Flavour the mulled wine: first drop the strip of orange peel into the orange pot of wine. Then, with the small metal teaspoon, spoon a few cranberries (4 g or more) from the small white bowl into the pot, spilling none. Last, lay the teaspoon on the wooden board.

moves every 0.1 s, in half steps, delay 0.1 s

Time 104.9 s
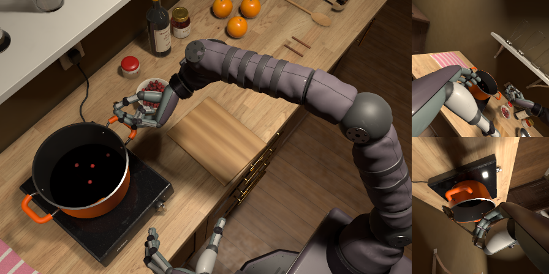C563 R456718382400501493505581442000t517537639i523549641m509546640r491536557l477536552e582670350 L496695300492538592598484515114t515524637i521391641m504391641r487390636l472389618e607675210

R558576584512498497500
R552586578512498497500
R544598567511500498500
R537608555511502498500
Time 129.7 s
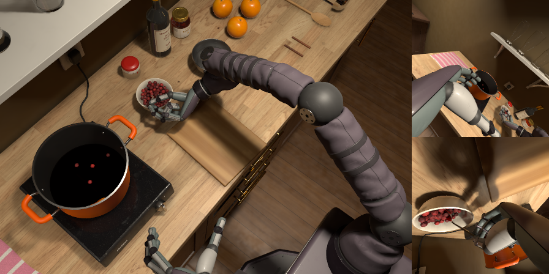C563 R467773417400506506502582442000t515538639i524548641m504547640r491536557l477536552e569695372 L496695300492539592598484515114t515524637i521391641m504391641r487390636l472389618e608675210

R499510487530500496500
R499510487530500496500
R499508487530500496500i495486493m501488494
R501508490530500496500
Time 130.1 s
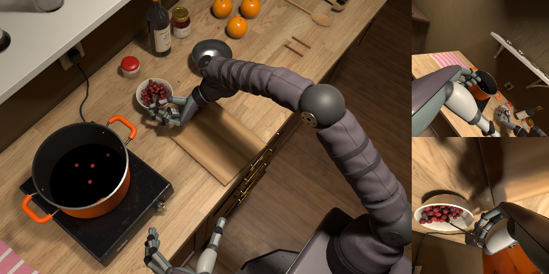C563 R466775415400506506503590458000t514538639i525548640m504548640r491536557l477536552e569692368 L496695300492539592598484515114t515524637i521391641m504391641r487390636l472389618e608675210

R501508490530500496500
R501508490529502495500
R500506488529500495500
R500504488530500496500
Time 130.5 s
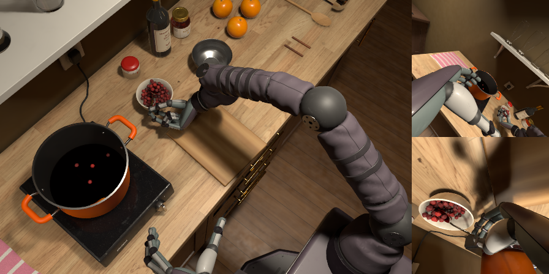C563 R466777414401508508505596473000t514538639i525548640m505548641r491536557l477536552e568689365 L496695300492539592598484515114t515524637i521391641m504391641r487390636l472389618e607675210

R500504488530500496500
R501502490530502496500i495485493m501487493
R501500490530500496500
R499498491530500496500
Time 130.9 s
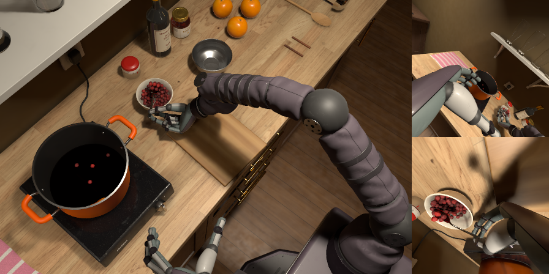C563 R466778412401508509508599490000t515538639i525548640m506548641r491536557l477536552e568687362 L496695300492539592598484515114t515524637i521391641m504391641r487390636l472389618e607675210

R500498493530500496500m498485492
R499494491530500496500
R501490490530500496500
R501482486528500496500
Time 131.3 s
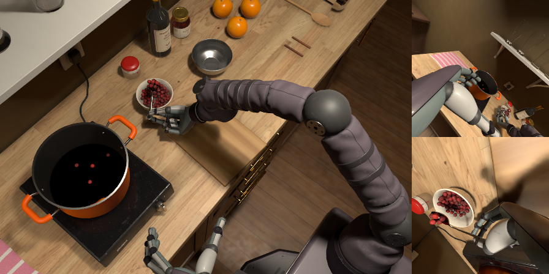C563 R466778411401509510510599510000t514538639i525547640m506549641r491536557l477536552e569685360 L496695300492539592598484515114t515524637i521391641m504391641r487390636l472389618e607675210

R501478486524502498500
R500480488t502529487
R501488495509500499500
hold
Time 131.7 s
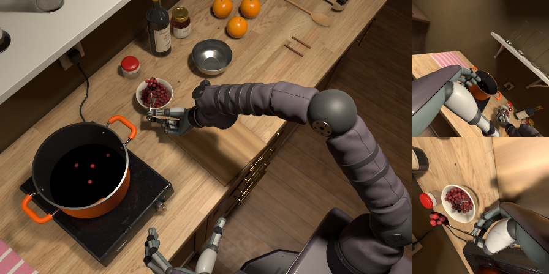C563 R466775410401509512511597520000t514538639i525547640m506549641r491536557l477536552e570683358 L496695300492538592598484515114t515524637i521391641m504391641r487390636l472389618e607675210

hold
hold
hold
hold
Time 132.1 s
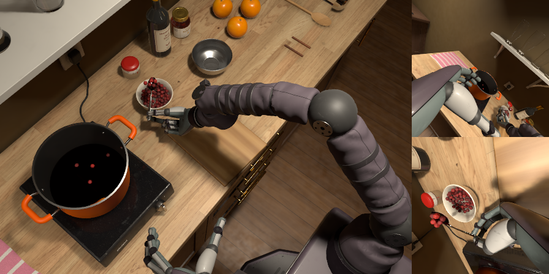C563 R466775410401509511511597521000t514538639i525547640m506549641r491536557l477536552e570682358 L496695300492539592598484515114t515524637i521391641m504391641r487390636l472389618e607675210

hold
Ri494485492m500485491
hold
hold
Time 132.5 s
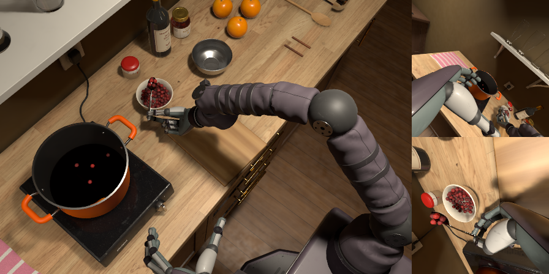C563 R466775410401509511511597521000t514538639i524547640m508549641r491536557l477536552e570682358 L496695300492539592598484515114t515524637i521391641m504391641r487390636l472389618e607675210

Rt503529487m496484491
hold
R501482497
R502462496m495483490
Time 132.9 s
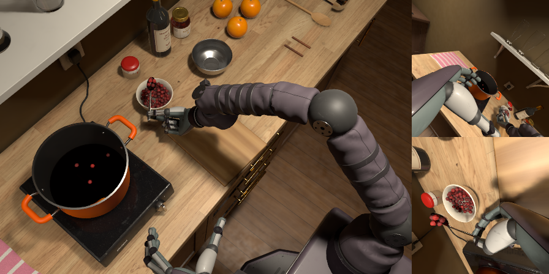C563 R466774410401509511511597521000t514538639i523547640m510549641r491536557l477536552e570682358 L496695300492539592598484515114t515524637i521391641m504391641r487390636l472389618e607675210

R502438496499500503500
R504422495
R504412495t505529487m501485492
R505408493498500501500
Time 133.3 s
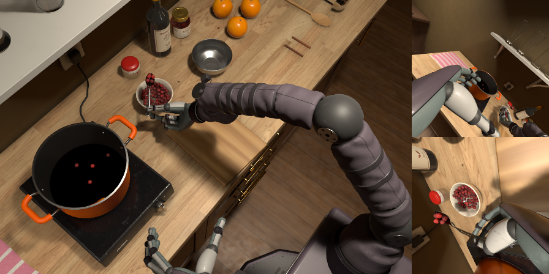C563 R466765409401508511510597520000t513537639i522548640m503548641r491536557l477536552e571678353 L496695300492538592598484515114t515524637i521391641m504391641r487390636l472389618e607675210

R505408488497498502500
R505410485498494504500
R505412476499488503500
R503414468499486503500
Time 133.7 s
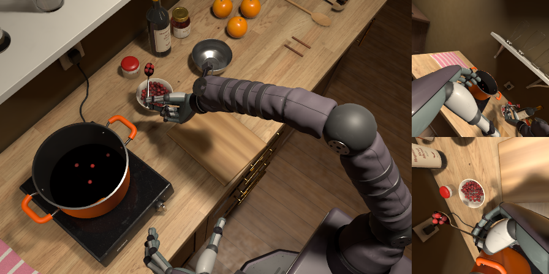C563 R466750407401507509509598519000t513538639i522548640m505548641r491536557l477536552e574672344 L496695300492538592598484515114t515524637i521391641m504391641r487390636l472389618e607675210

R500420456499484503500m500485491
R499424450499484503500
R496430442498484501500
R493438437498484501500
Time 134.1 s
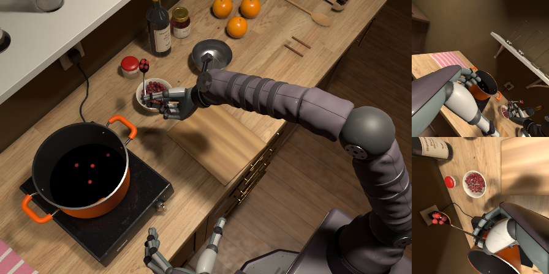C563 R466737400400506500506598519000t514538639i522548640m506548641r491536557l477536552e579667339 L496695300492538592598484515114t515524637i521391641m504391641r487390636l472389618e607675210

R489448430498482501500e520484470
R486458425498480501500m499484490
R483466419498480501500
R481472419498480501500
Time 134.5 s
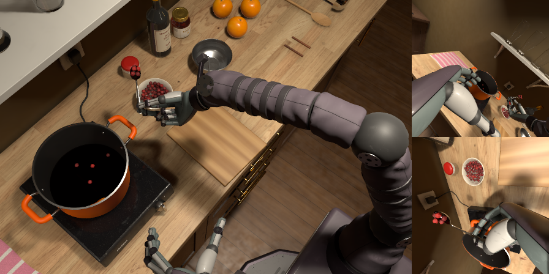C563 R464729388401506490504598519000t513537639i522548640m504548641r491536557l477536552e583664334 L496695300492538592598484515114t515524637i521391641m504391641r487390636l472389618e607675210

R480476417498482501500t505529487m502486492
R477480416500482500500
R474482416500482500500
R472486417500482500500m498484490
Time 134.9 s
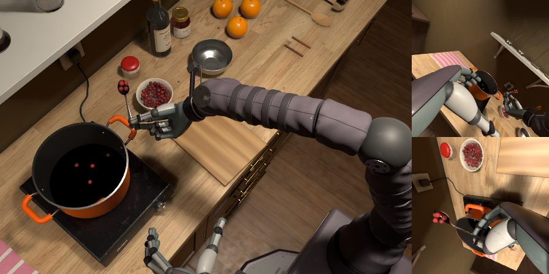C563 R461725374402506480502598518000t515537639i523548641m508548641r491536557l477536552e584663331 L496695300492538592598484515114t515524637i521391641m504391641r487390636l472389618e607675210

R469488419498482501500
R467490420498482501500
R463492420498484501500i496483491m505490494
R458494420497486499500
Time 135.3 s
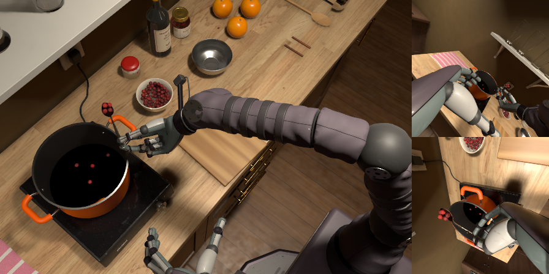C563 R455723358405505469500598518000t515537639i522549641m502546639r491536557l477536552e582663327 L496695300492538592598484515114t515524637i521391641m504391641r487390636l472389618e607675210

R455498422495488499500
R453502423494490497500t500529487i499481490m499488493
R452506426492490498500
R452510426492490498500
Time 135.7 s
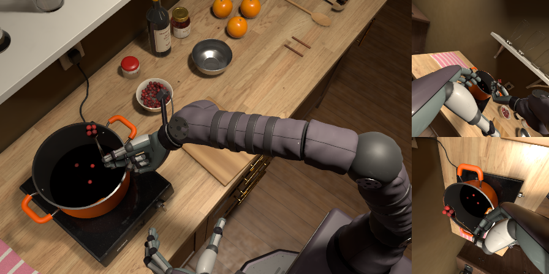C563 R448724346407506463500599515000t517538639i521549641m505545639r491536557l477536552e578665325 L496695300492538592598484515114t515524637i521391641m504391641r487390636l472389618e607675210

R456512436492492498500t498529487m502490494
R463514448492492498500
R475510466e473518486
Re484510488
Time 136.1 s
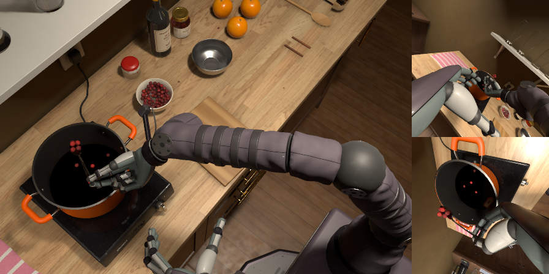C563 R440726336409505458501599510000t518537639i523549641m507546639r491536557l477536552e572669322 L496695300492538592598484515114t515524637i521391641m504391641r487390636l472389618e608675210

Rt497529487i496482491m498488493
hold
hold
Rt497528487m501489494
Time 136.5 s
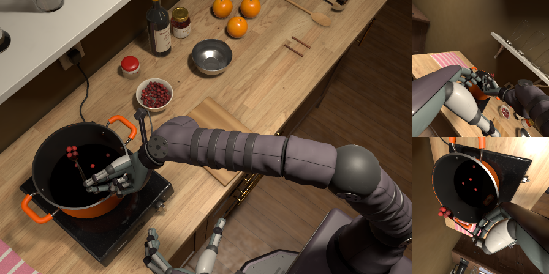C563 R439726334410505458501600509000t517538639i522549641m504546639r491536557l477536552e570670320 L496695300492538592598484515114t515524637i521391641m504391641r487390636l472389618e607675210

hold
hold
R504498502
Rt496528487i497482490m498488493
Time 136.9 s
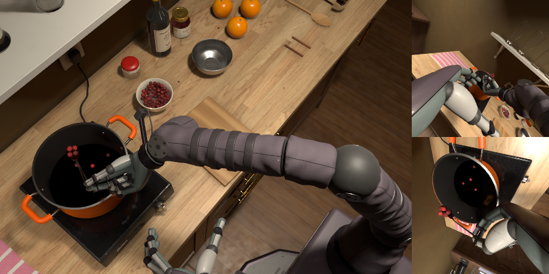C563 R439726334410505458501600509000t517538639i522549641m507546640r491536557l477536552e570670320 L496695300492538592598484515114t515524637i521391641m504391641r487390636l472389618e607675210

hold
R503500501
hold
Rt496528487i499480490m501489494
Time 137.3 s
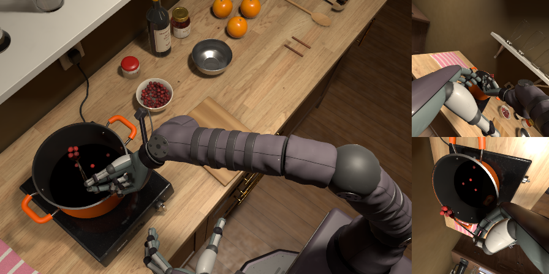C563 R439726335410505458501600509000t516538639i520549641m504546640r491536557l477536552e570670321 L496695300492538592598484515114t515524637i521391641m504391641r487390636l472389618e607675210

hold
R502498499496502498500
R500500496484504496500
R496502493471508494500
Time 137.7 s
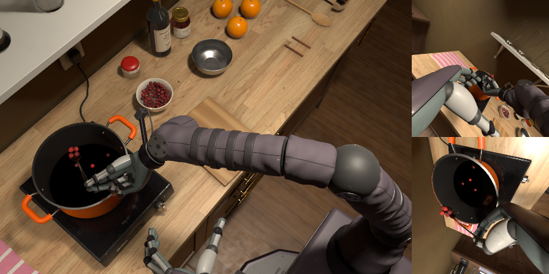C563 R439727335409505458502600508000t515538639i518549641m506547640r491536557l477536552e570670321 L496695300492538592598484515114t515524637i521391641m504391641r487390636l472389618e607675210

R493504495463510492500t496528487i500480489
R490504494458512492500
R491504496456512491500
R490504499456512491500t495528487i497485492m499486491
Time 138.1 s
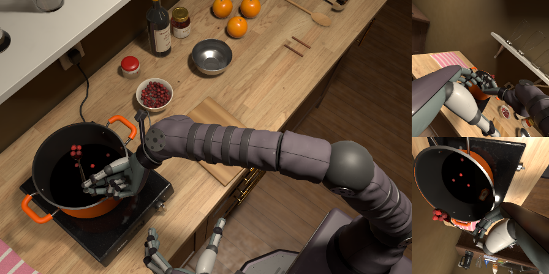C563 R438727334407501463506599487000t514537639i523547640m506549641r491536557l477536552e568672323 L496695300492538592598484515114t515524637i521391641m504391641r487390636l472389618e607675210

R490502503456512491500t498528487i497488494m499484490
R491500505457512493500t504525489i498492496m499480488
R491500508455514494500t512518494i499496499m499476486
R488498511456516496500t517520492i499496498m498480488
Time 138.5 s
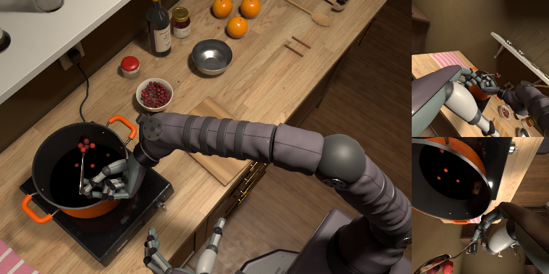C563 R435728334405497470509592462000t500547634i521537635m506551642r491536557l477536552e566674328 L496695300492538592598484515114t515524637i521391641m504391641r487390636l472389618e607675210

R486498512456516496500
R484498516456516496500
R484498516456516496500
R485498518456518496500
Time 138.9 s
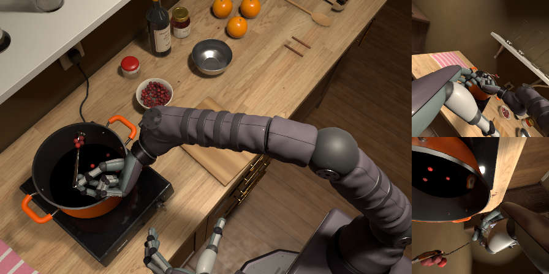C563 R433728337402494481507579439000t504545636i521537635m508550642r491536557l477536552e565676333 L496695300492538592598484515114t515524637i521391641m504391641r487390636l472389618e607675210

R485498518457518497500
R486500520457518497500i498496498
R489500520457518497500
R492500523458518499500
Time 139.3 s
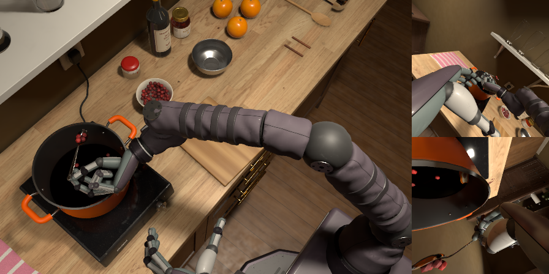C563 R430728341401493493501561421000t503546636i521536635m509551642r491536557l477536552e563678337 L496695300492538592598484515114t515524637i521391641m504391641r487390636l472389618e607675210

R494498526456518500500
R497500527458518499500
R497500527460518498500
R500500523467516498500
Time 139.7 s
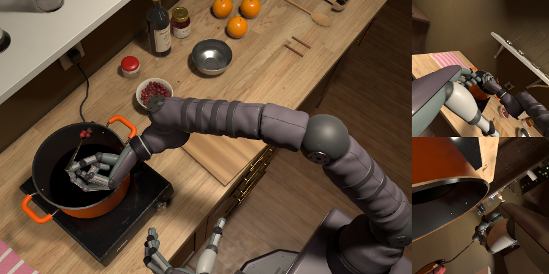C563 R428728346400493505493540409000t503546636i520536635m509551642r491536557l477536552e563680342 L496695300492538592598484515114t515524637i521391641m504391641r487390636l472389618e607675210

hold
R502498508489504502500
hold
hold
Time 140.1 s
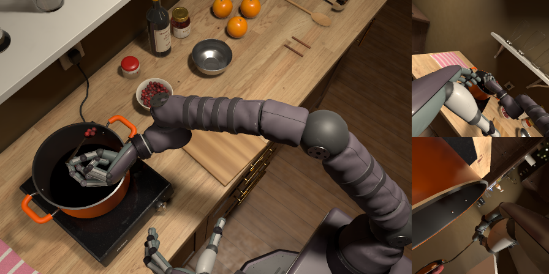C563 R428728349401495512487529405000t503546636i520536635m509551642r491536557l477536552e563681345 L496695300492538592598484515114t515524637i521391641m504391641r487390636l472389618e607675210

hold
hold
hold
hold
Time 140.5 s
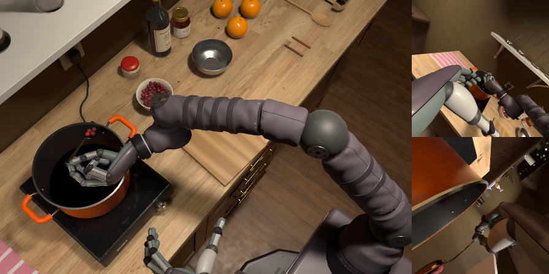C563 R428728349401494511488528405000t503546636i520536635m509551642r491536557l477536552e563681345 L496695300492538592598484515114t515524637i521391641m504391641r487390636l472389618e607675210

R501496486
R500496472499500498500
R499494462497500499500e500492479
R498492457497502499500
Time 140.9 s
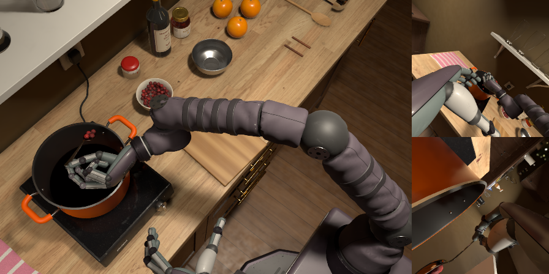C563 R427728346401495511488528405000t503546636i520536635m509551642r491536557l477536552e563681345 L496695300492538592598484515114t515524637i521391641m504391641r487390636l472389618e607675210

R498494457497502499500
R498494457496502500500
R500492456496500500500
R500492456493500500500
